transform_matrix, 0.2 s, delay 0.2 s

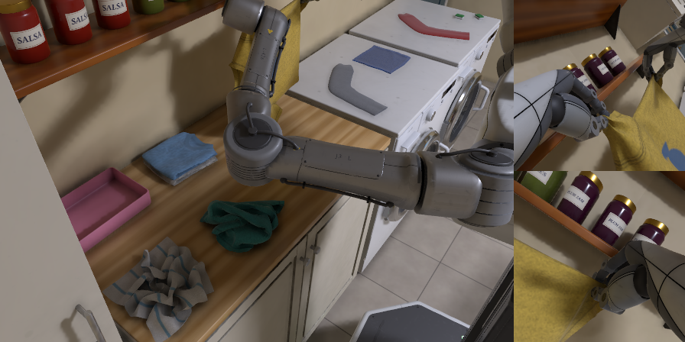R 739 -340 415, 61 3 -79, 79 -3 61, 0, tips 19 53 130, 27 62 136, 6 59 134, -11 55 132. L 755 -80 462, 35 -54 -77, -41 65 -64, 0, tips 19 -52 131, 25 -64 137, 6 -62 136, -11 -54 131. Base. Camera 128 864 915, 41 -63 -67, -84 -54 0
right matrix: 0.008 0.795 0.607 0.739 0.999 -0.033 0.031 -0.340 0.045 0.606 -0.794 0.415; gripper: 0.000; thumb: 0.019 0.053 0.130; index: 0.027 0.062 0.136; middle: 0.006 0.059 0.134; ring: -0.011 0.055 0.132
left matrix: -0.842 -0.410 0.349 0.755 -0.539 0.646 -0.540 -0.080 -0.004 -0.644 -0.765 0.462; gripper: 0.000; thumb: 0.019 -0.052 0.131; index: 0.025 -0.064 0.137; middle: 0.006 -0.062 0.136; ring: -0.011 -0.054 0.131
base: 0.000 0.000 0.000

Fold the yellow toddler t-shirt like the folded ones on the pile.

right matrix: 0.027 0.768 0.640 0.742 0.999 -0.045 0.012 -0.342 0.038 0.639 -0.768 0.408; thumb: 0.022 0.079 0.115; index: 0.021 0.038 0.125; middle: 0.006 0.050 0.130
left matrix: -0.830 -0.412 0.377 0.757 -0.558 0.616 -0.556 -0.082 -0.003 -0.671 -0.741 0.460; thumb: 0.022 -0.081 0.114; index: 0.021 -0.037 0.125; middle: 0.006 -0.048 0.129
